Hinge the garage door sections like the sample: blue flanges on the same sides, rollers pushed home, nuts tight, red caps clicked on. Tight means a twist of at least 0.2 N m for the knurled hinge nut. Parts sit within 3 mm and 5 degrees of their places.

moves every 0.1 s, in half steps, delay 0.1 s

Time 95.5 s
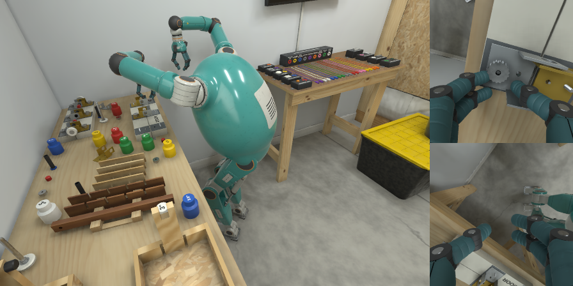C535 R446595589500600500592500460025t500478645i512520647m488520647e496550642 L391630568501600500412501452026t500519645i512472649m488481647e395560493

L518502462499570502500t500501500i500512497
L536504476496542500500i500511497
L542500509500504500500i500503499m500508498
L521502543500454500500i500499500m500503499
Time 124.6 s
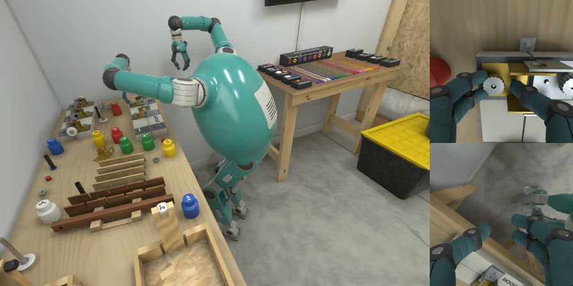C535 R446595588500600500592500460025t500478645i512520647m488520647e496550642 L372630562501600500599499516025t500520645i512480647m488476648e391573490

L463502480500490500500i500501499m500507498
L488500450499442502500i500499500m500502499
L516500440499418502500i500499500e482480434
L536502459497432501500t500494499e490482451
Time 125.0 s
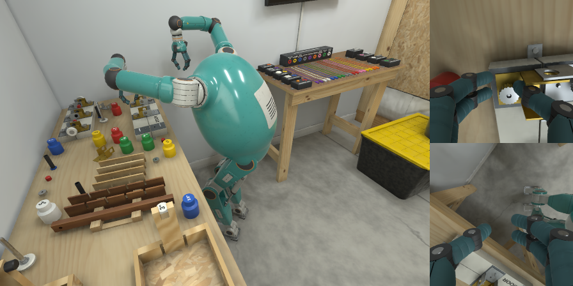C535 R446595589500600500592500460025t500478645i512520647m488520647e496550642 L370630556501600500589499545030t500528647i512481646m488481646e389572483

L541500495t500491498
L527502528500520500500
L504500543500558500500t500499500
L490500546501574498500t500501500i500506499
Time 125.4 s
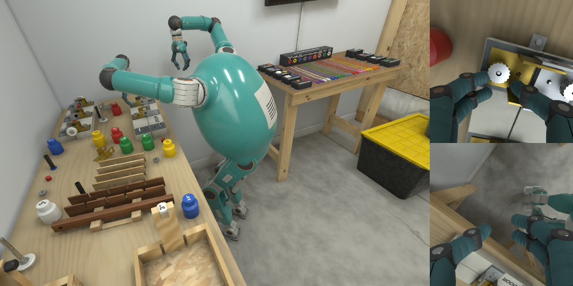C535 R446595588500600500592500460025t500478645i512520647m488520647e496550642 L375631556500600500589500546025t500519645i512473648m488481646e390571485

L484500533501556498500i500510498
L490498504503492499500m500506499
L495500476500434500500i500501500m500508499
L498502478500420500500m500508499
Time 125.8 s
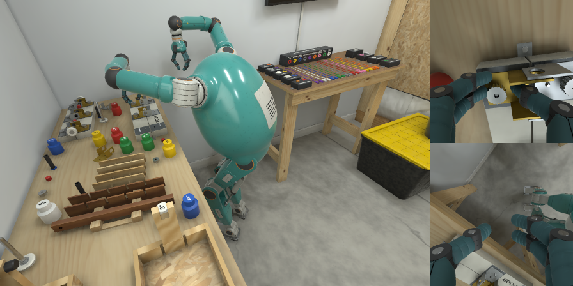C535 R446595589500600500592500460025t500478645i512520647m488520647e496550642 L372630560501600500594499534024t500520645i512481646m488476647e390572486

L499504493500436500500
L499504502500466500500m500501500
L499502502m500499500
Lm500498500
